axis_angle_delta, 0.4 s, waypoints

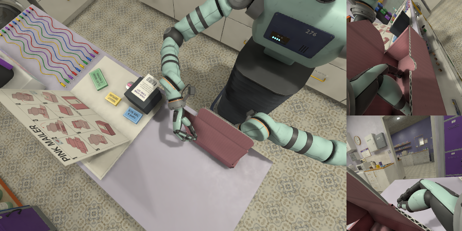R 583 -85 984, -2 87 -50, 100 3 1, 0, tips 12 37 104, 18 43 106, 4 44 104. L 510 -6 863, 13 6 -99, -56 83 -2, 81, tips 13 9 102, 18 -89 104, 4 -90 105. Base. Camera 698 -23 1591, -21 -26 -94, -61 79 -9

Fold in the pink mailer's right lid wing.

right position: 3.8 -5.2 -0.5; rotation: -0.02 0.64 0.77 5.0; gripper: 1.0; thumb: 0.0 -1.1 0.0; index: 0.0 0.9 0.0; middle: 0.0 0.8 0.1
left position: 0.1 0.1 -0.6; rotation: -0.54 0.76 -0.36 0.3; gripper: 7.1; thumb: -0.1 -0.4 0.0; index: 0.0 0.1 0.0; middle: 0.2 0.4 0.1
base: 0.0 0.0 0.0
